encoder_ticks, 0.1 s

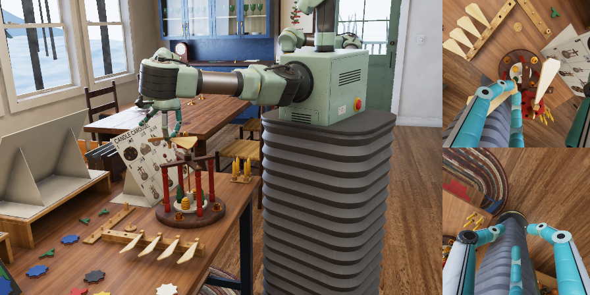R joints 114 69 -99 119 -117 120 -15, 389 -350 356, 0 0 -100, -90 -43 0, 44, tips 0 -30 146, 26 15 147, -26 15 147. L joints 115 73 -107 123 -118 111 23, 384 369 318, 4 1 -100, 99 16 4, 80, tips 0 118 121, 11 -6 148, -11 -6 148. Torso joints 485. Base. Camera -618 1187 672, 65 -70 -30, -74 -67 -3
3341,2828,924,3406,717,3416,1872,44,0,-30,146,26,15,147,-26,15,147,3358,2876,832,3448,700,3310,2305,80,0,118,121,11,-6,148,-11,-6,148,485,0,0,2048

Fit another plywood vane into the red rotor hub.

3342,2829,924,3406,717,3416,1872,44,0,-30,146,26,15,146,-26,15,147,3374,2782,900,3472,747,3370,2667,65,0,118,121,-1,-5,143,1,-5,143,485,0,0,2048
